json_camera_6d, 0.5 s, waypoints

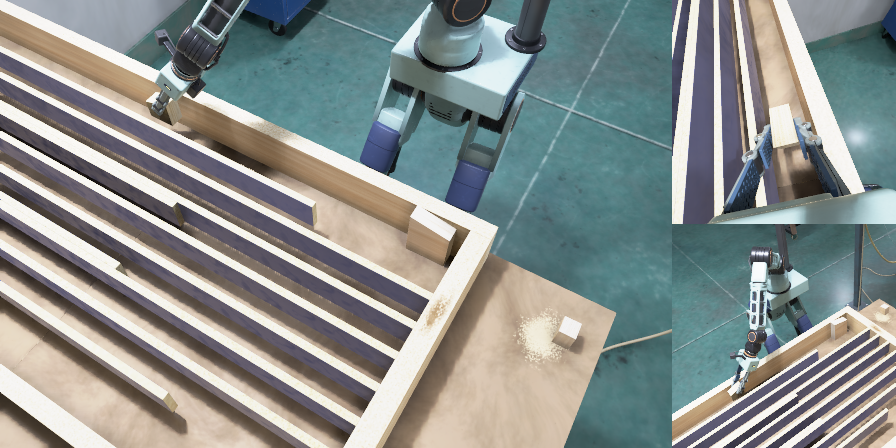R -394 -284 1407, -47 21 86, 53 -71 46, 35. Camera 1146, -2 -56 -83
{"arm": {"position": [-0.394, -0.284, 1.407], "rotation": [-0.707, -0.671, -0.222, 0.528, -0.711, 0.465], "gripper": 0.035}}

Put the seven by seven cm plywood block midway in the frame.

{"arm": {"position": [-0.393, -0.250, 1.459], "rotation": [-0.706, -0.668, -0.234, 0.521, -0.715, 0.466], "gripper": 0.022}}
